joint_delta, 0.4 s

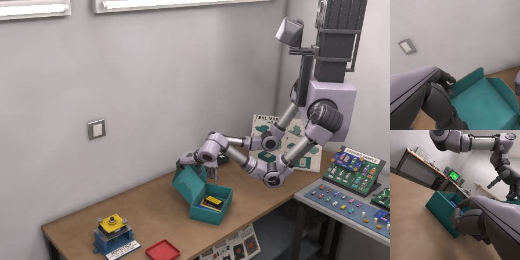R joints 23 -4 74 57 -95 -86, 493 -52 51, -2 40 -92, -5 92 40, 0, tips 32 78 95, 27 112 121, 5 40 64, -11 38 59, -27 36 54. L joints 27 -6 99 26 -85 -15, 606 122 223, 6 -32 -95, -87 44 -21, 87, tips 15 12 123, 26 -105 125, 5 -75 125, -13 -77 121, -34 -76 110. Torso joints 602. Base. Camera 476 1695 1119, 6 -91 -40, -100 -8 2

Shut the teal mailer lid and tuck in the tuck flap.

R492489503456505496500t500500500i497467506m500500500r500500501l500500500 L502500486499507496501t500500500i500495498m500500500r500503501l500500500 T499 B500500500
